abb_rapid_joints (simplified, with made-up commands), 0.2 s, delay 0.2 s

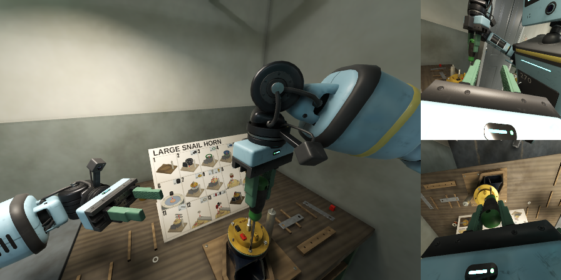R joints 137 26 -77 96 -71 108 -136, 466 -97 257, 0 0 -100, -52 85 0, 32. L joints 99 55 -72 101 1 64 -92, 454 124 248, -30 -93 20, -95 30 0, 46. Torso joints 376. Base. Camera 218 0 469, 94 0 -34, 0 -100 0
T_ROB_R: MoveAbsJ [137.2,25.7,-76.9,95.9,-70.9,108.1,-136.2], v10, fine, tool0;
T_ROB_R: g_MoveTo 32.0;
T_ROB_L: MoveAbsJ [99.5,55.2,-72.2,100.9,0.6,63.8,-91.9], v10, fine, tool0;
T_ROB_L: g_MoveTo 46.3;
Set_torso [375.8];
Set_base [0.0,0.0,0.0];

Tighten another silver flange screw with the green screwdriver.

T_ROB_R: MoveAbsJ [138.3,26.5,-79.4,96.9,-70.5,105.7,-107.3], v50, fine, tool0;
T_ROB_R: g_MoveTo 0.0;
T_ROB_L: MoveAbsJ [99.5,55.1,-72.2,100.8,0.6,63.9,-91.9], v10, fine, tool0;
Set_base [0.1,-0.2,0.0];
